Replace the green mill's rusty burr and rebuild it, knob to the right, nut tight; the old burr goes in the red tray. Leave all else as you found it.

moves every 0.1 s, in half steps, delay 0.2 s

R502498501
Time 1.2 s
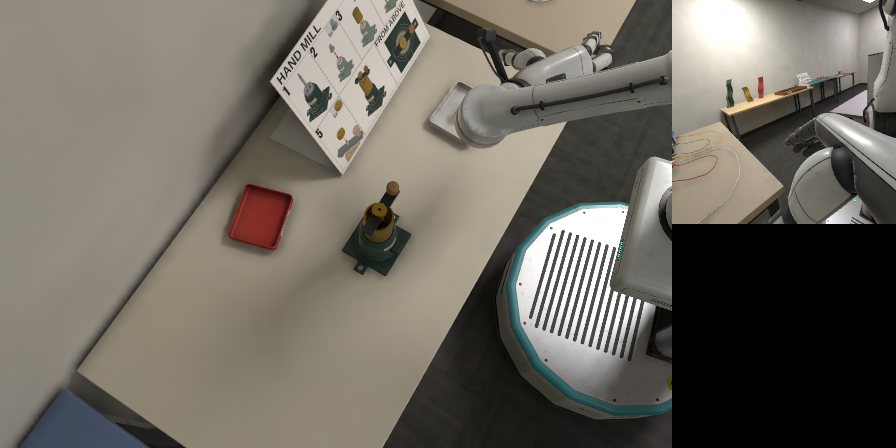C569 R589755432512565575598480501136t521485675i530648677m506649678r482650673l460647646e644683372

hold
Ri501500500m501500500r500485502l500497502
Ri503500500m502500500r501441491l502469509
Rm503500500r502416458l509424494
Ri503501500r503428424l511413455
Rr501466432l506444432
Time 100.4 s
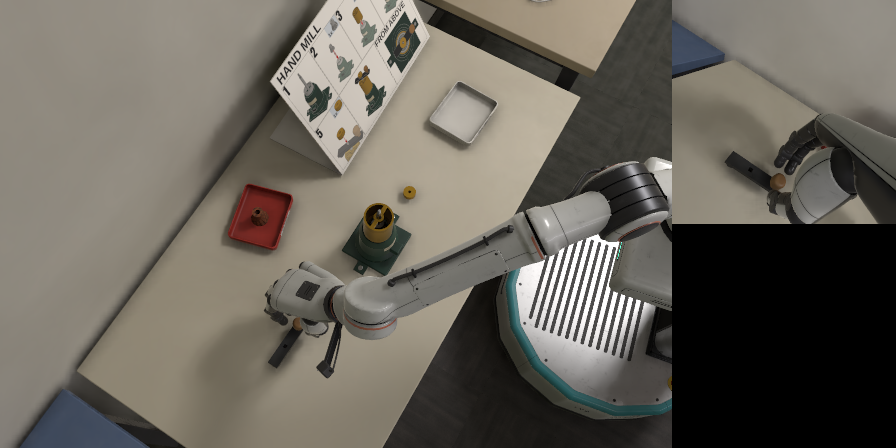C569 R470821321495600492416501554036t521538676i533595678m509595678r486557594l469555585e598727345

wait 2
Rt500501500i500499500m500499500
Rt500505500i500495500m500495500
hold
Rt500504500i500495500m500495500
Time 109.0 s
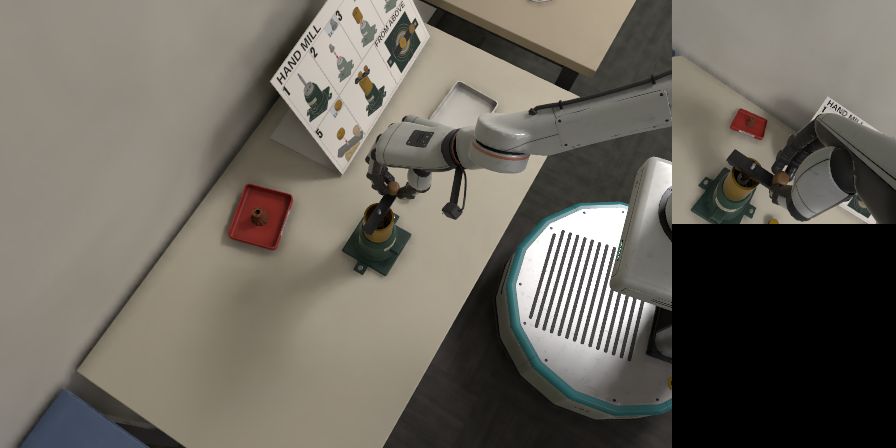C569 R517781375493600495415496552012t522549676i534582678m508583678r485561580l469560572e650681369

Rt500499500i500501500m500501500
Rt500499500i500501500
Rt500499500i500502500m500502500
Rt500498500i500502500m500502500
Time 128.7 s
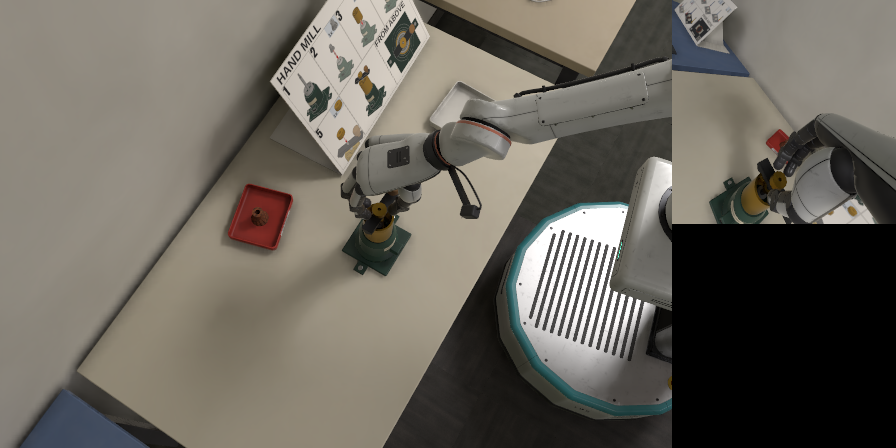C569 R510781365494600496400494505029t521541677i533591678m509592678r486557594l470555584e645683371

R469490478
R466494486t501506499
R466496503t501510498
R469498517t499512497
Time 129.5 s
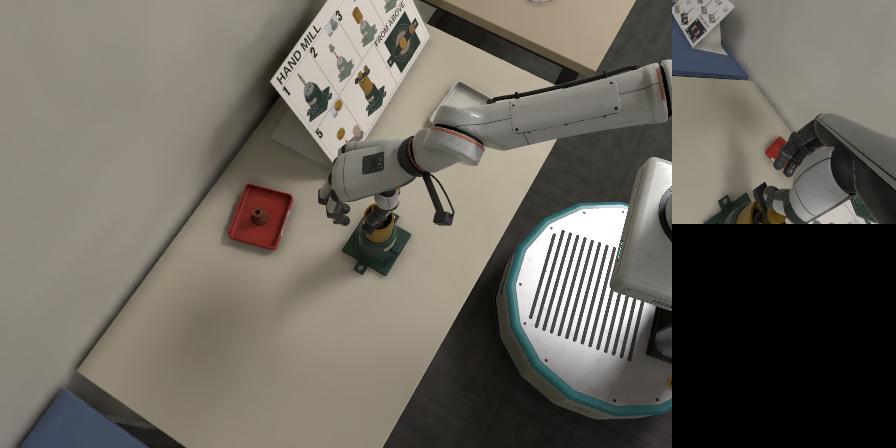C569 R499780364495600496400495505024t527546675i533591678m509592678r486557594l470555584e635687371

R529498518t499495501
R534498507t501495501
R533500494t503495502
R530500482t504493502
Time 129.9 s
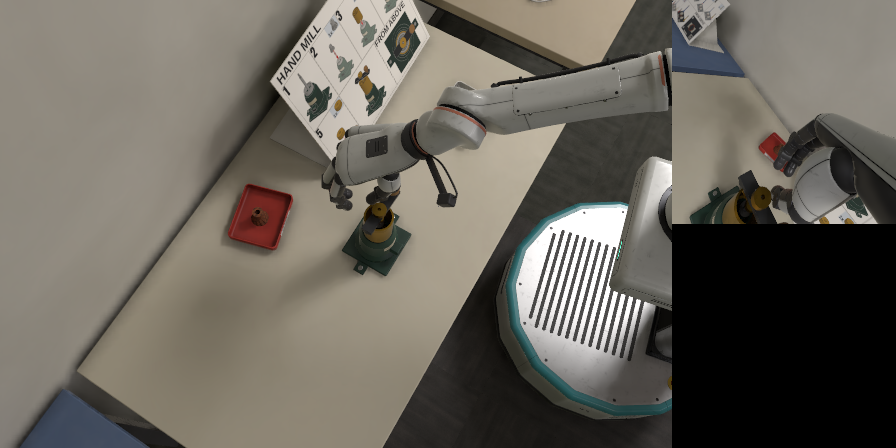C569 R503780370494600496400494505023t518547675i533591678m509592678r486557594l470555584e640685372

R520500470t505493502
R508500464t507495502
R492500465t508499501
R479496474
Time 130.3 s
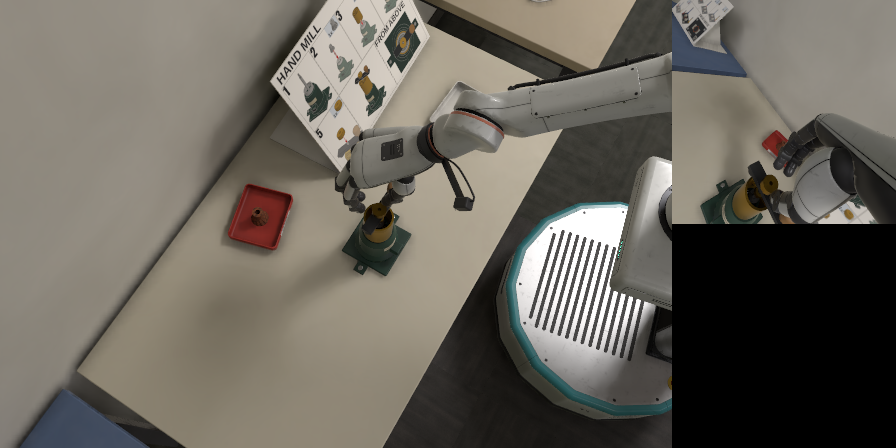C569 R508780365494600496400494505034t519536677i533591678m509592678r486557594l470555584e643683371

R471496485t504506499
R467496499t502508499
R469496513t499510498
R476496527t497510498
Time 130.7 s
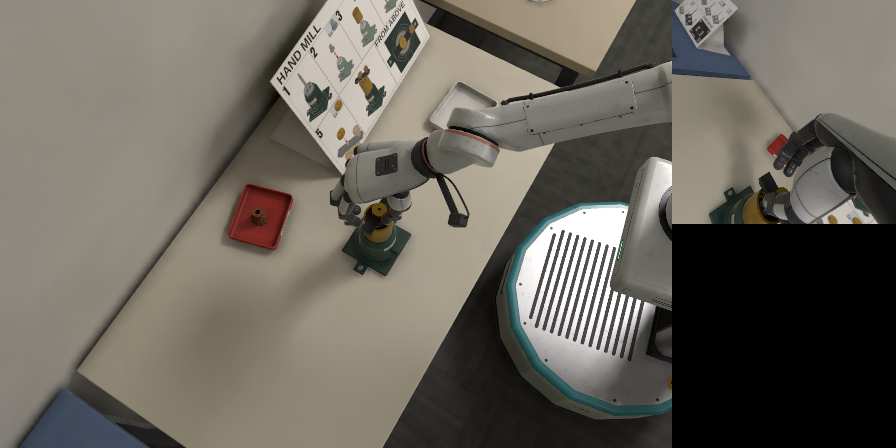C569 R503780361495600496400495505035t527535678i533591678m509592678r486557594l470555584e638685370

R489500536t494508498
R502502540t490504499
R518502534t489500500
R530502523t493496500
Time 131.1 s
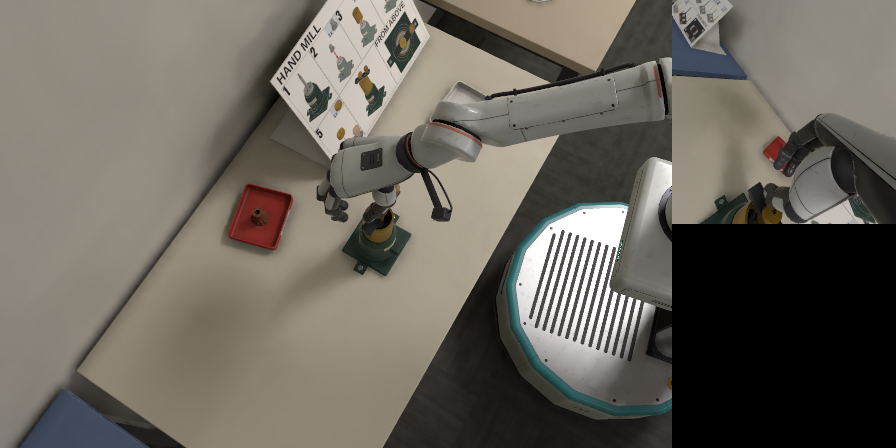C569 R499780366495600496400495505023t527547675i533591678m509592678r486557594l470555584e635687371

R535498509t498495501
R535498495t500493501
R527498482t502495501
R521498473t503494501
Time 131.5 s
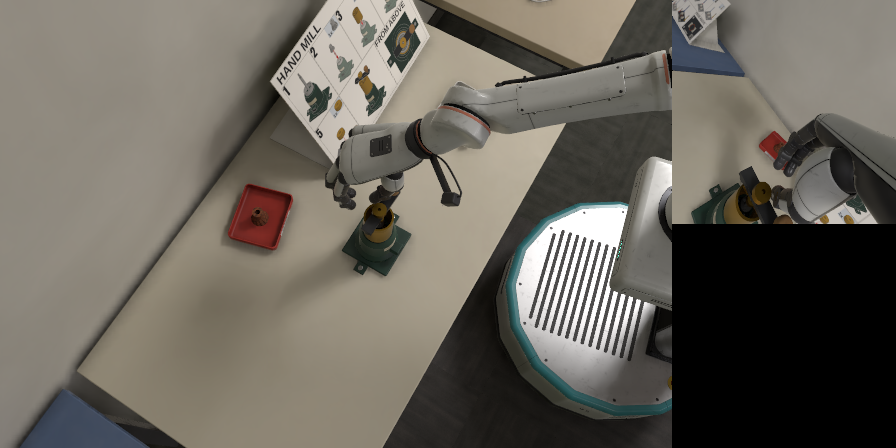C569 R506781370494600496400494505025t517545675i533591678m509592678r486557594l470555584e641684372

R512498479t505497501
R504498491t506499501
Rt506502501
Rt504503500
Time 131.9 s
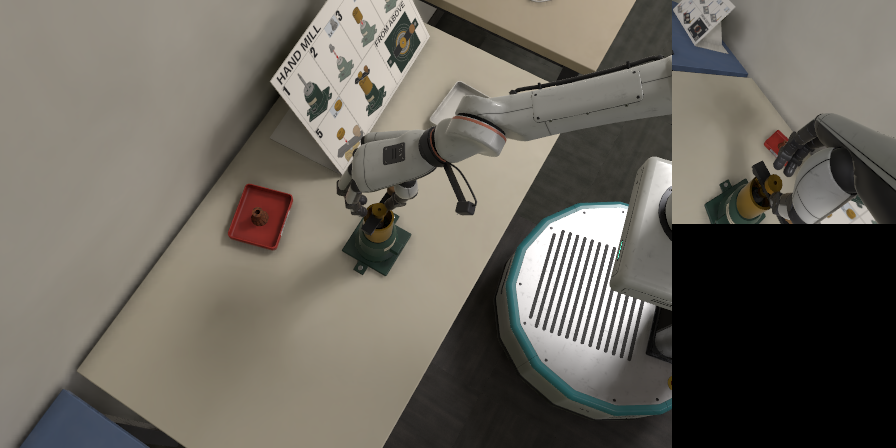C569 R509781366494600496400494505033t520537677i533591678m509592678r486557594l470555584e643683371

R501498498t503505500
R498496489
R491496477t502506499
R483496476t502508498
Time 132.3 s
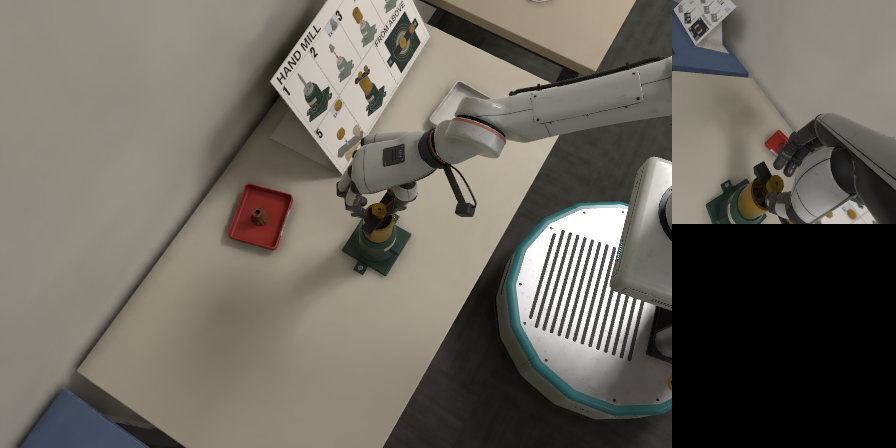C569 R508781365494600496400495505033t522537678i533591678m509592678r486557594l470555584e643683371

R476496481t503510498
R481496492t501511498
Rt499511498
Rt497508498
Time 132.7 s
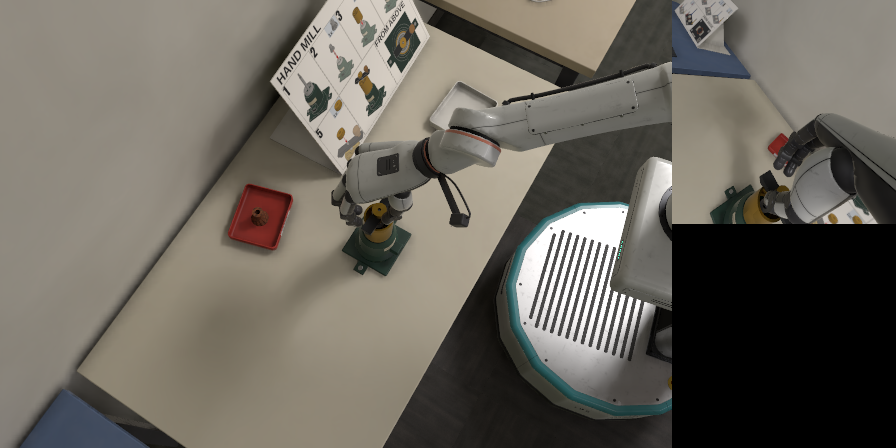C569 R505781361495600496400495505033t525537678i533591678m509592678r486557594l470555584e640685369

Rt497503499
R501496503t496502499
R490496508t495501499
R478496511t494501499
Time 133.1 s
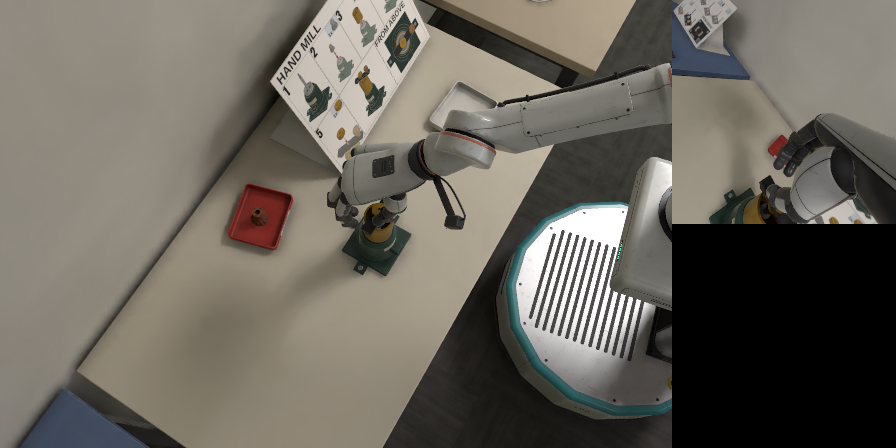C569 R504781361495600496400495505025t525545676i533591678m509592678r486557594l470555584e639685369

R476498520t493501499
R482500529t492499500
R492498526
R497500518t486502499
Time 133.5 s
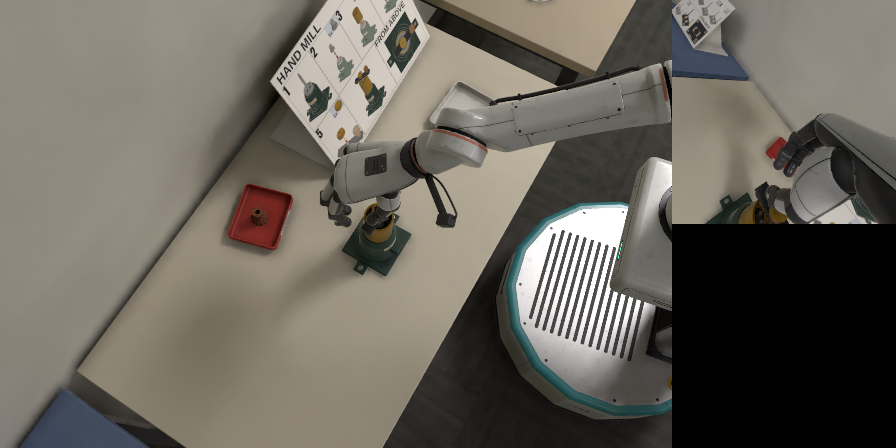C569 R500780362495600496400495506028t528542676i533591678m509592678r486557594l470555584e636686370

Rt483503499
Rt481504499
R499500512t479504498
R499492502t477504498
